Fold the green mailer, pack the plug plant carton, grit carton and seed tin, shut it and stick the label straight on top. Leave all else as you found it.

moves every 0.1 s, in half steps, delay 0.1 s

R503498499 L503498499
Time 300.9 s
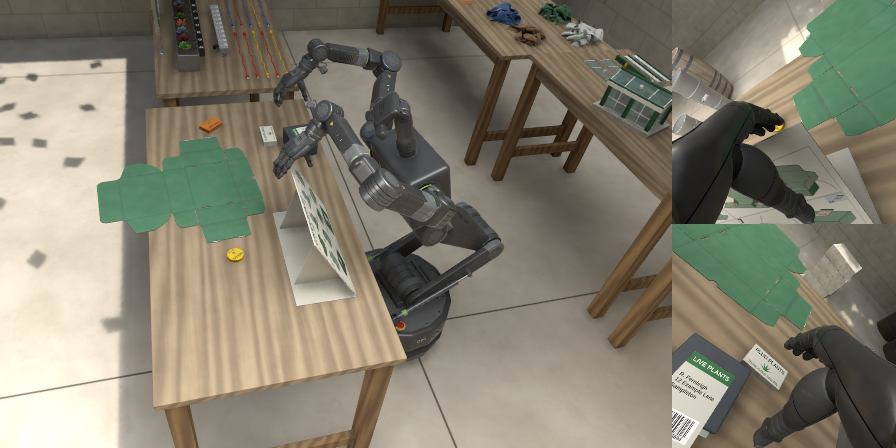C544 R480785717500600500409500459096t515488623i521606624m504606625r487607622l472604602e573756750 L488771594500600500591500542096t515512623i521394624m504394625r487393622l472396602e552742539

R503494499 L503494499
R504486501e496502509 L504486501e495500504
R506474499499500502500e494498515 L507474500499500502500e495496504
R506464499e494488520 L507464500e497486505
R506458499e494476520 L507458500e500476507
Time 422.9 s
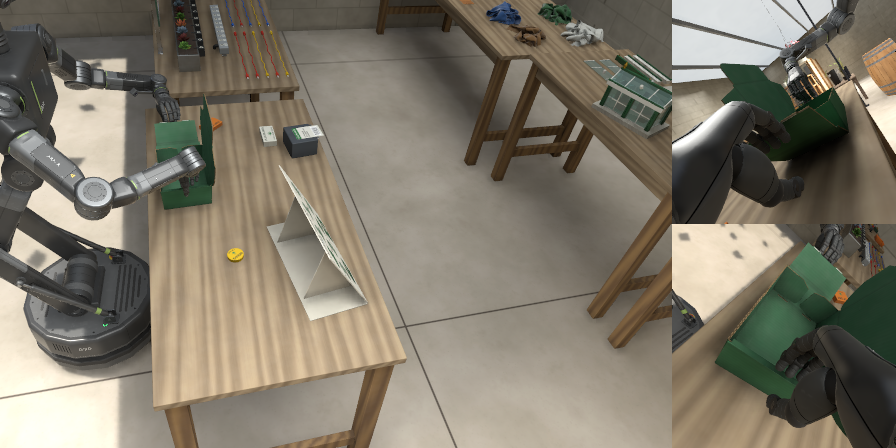C544 R396806599496600500467499594030t515524624i521569626m504569625r488570622l473572610e356754522 L359815699526566429470575559044t515483624i521424626m504424625r487423622l472421609e282777717

L519512484497512498500
hold
hold
hold
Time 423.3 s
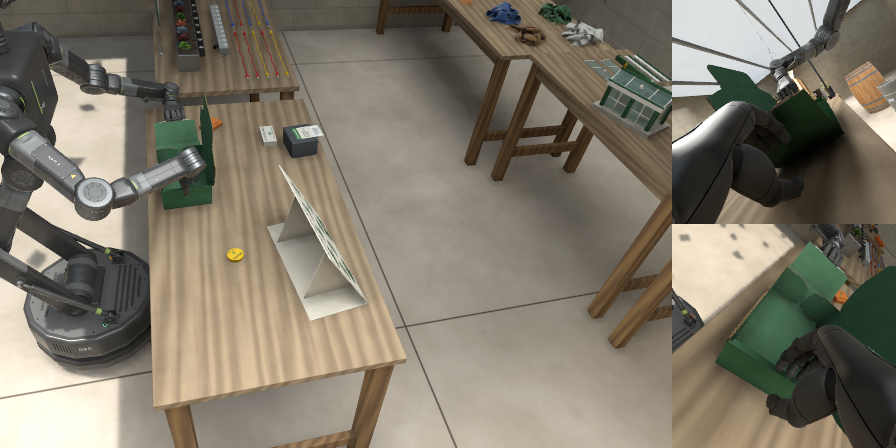C544 R396806598496600500467499594030t515524624i521569626m504569625r488570622l473572610e356754522 L363817696521564426477577560044t515483624i521424626m504424625r487423622l472421609e289777715

L509494494500502500500
L516486487500506500500
L521482483500508500500
L520482482501506503500
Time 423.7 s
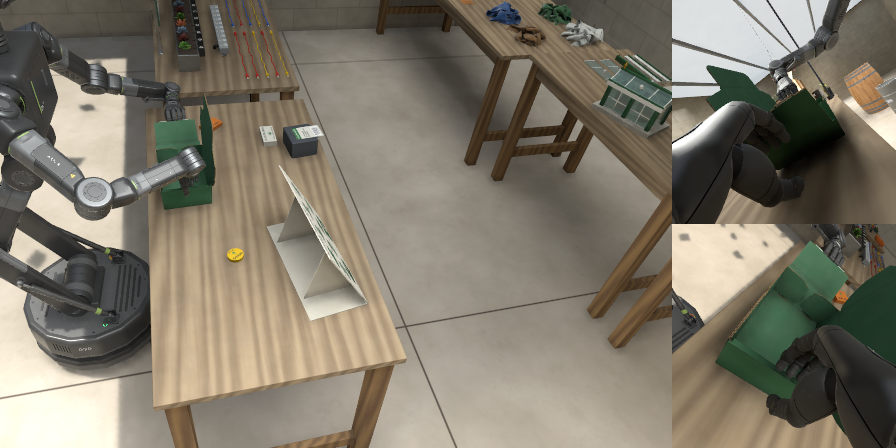C544 R396806598496600500467499594030t515524624i521569626m504569625r488570622l473572610e356754522 L364816695519564425478577560044t515483624i521424626m504424625r487423622l472421609e292777715

L518476471499504502500
L517466458500502500500e487502501
L516460453
L515460450
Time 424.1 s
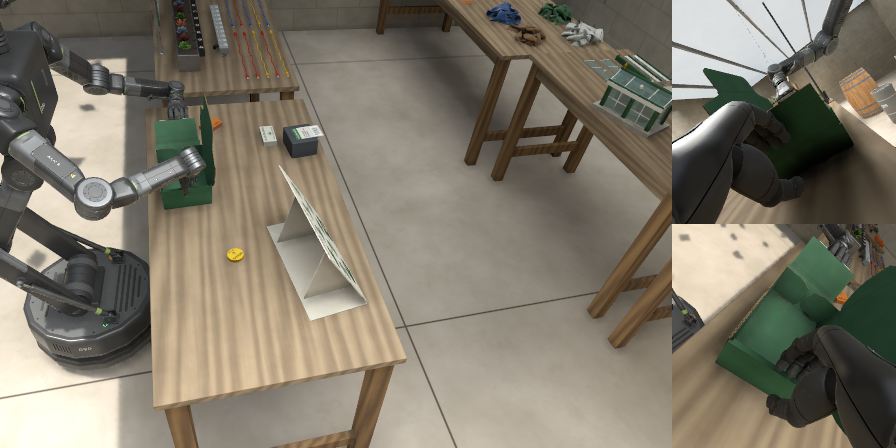C544 R396806598496600500467499594030t515524624i521569626m504569625r488570622l473572610e356753522 L368810688516564425479577561044t515483624i521424626m504424625r487423622l472421609e291777715

L519466433496500499500
L525474415494500498500
L528484407502500501500
L527496412512500504500
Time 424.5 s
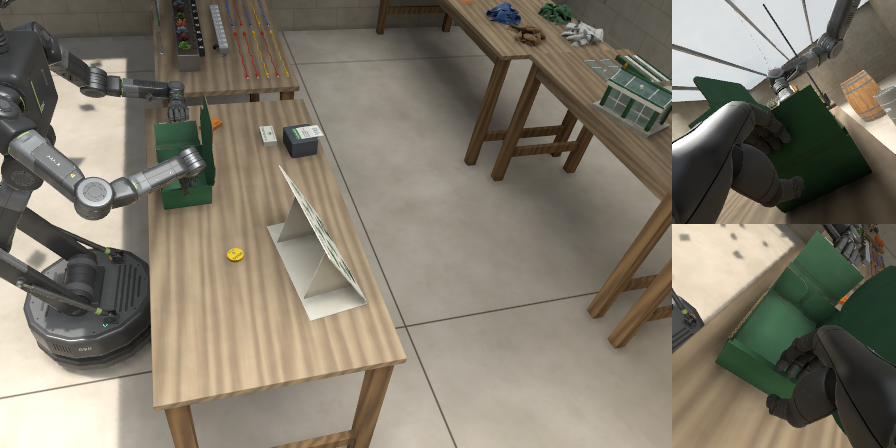C544 R396806598496600500467499594030t515524624i521569626m504569625r488570622l473572610e356753522 L372804674517562424480578559044t515483624i521424626m504424625r487423622l472421609e290781710

L520508429524500504500
L514516441530500506500e509494504
L508520460535502509500e511486515
L507524473539502510500m500496502
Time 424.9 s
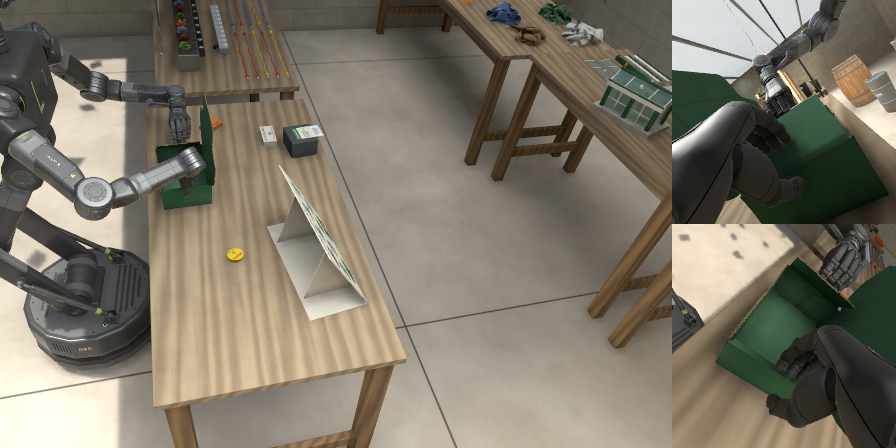C544 R396806598496600500467499594030t515524624i521569626m504569625r488570622l473572610e356753523 L376806661513575435477566571042t515483624i521424626m504427624r487423622l472421609e292780710

L505526482541502511500m500496502
L504524488541502511500
Rm499508503 L502522489541502511500
L504522491540502508500
